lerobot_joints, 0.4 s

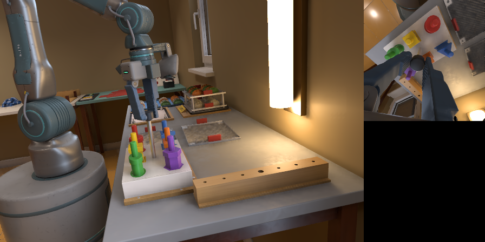R joints 34 -4 126 1 58 25, 325 -197 178, 2 0 -100, 86 51 2, 30. Torso joints 106. Base. Camera 197 -886 336, 28 92 -26, 94 -32 -11
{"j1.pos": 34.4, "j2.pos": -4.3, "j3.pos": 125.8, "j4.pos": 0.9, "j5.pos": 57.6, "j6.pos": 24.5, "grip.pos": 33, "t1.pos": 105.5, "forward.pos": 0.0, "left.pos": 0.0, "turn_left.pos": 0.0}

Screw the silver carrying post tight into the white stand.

{"j1.pos": 35.1, "j2.pos": -3.2, "j3.pos": 124.7, "j4.pos": -0.8, "j5.pos": 57.5, "j6.pos": 77.7, "grip.pos": 22, "t1.pos": 105.5, "forward.pos": 0.0, "left.pos": -0.1, "turn_left.pos": 0.0}
